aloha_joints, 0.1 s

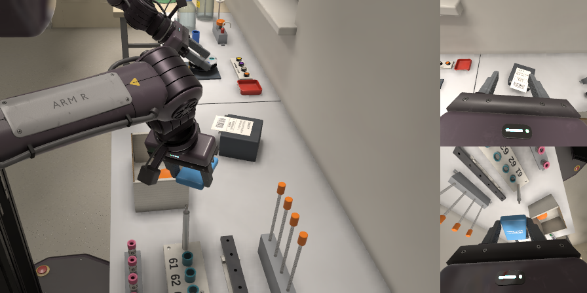R joints -9 67 -8 125 -66 -21 56, 372 -246 253, 24 29 -93, -85 53 -5, 56. L joints 87 61 -147 123 34 -47 -97, 474 215 259, 81 -11 -58, -13 -99 0, 65. Torso joints 943. Base. Camera 275 -833 776, 19 77 -60, 98 -19 7
[1.517, 1.069, -2.573, 2.140, 0.592, -0.820, -1.696, 0.59, -0.162, 1.162, -0.140, 2.180, -1.157, -0.366, 0.980, 0.51, 0.943, 0.000, 0.000, 0.000]

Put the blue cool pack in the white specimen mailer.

[1.517, 1.073, -2.578, 2.144, 0.602, -0.818, -1.705, 0.59, -0.171, 1.166, -0.134, 2.187, -1.153, -0.367, 0.983, 0.47, 0.943, -0.004, 0.003, 0.000]
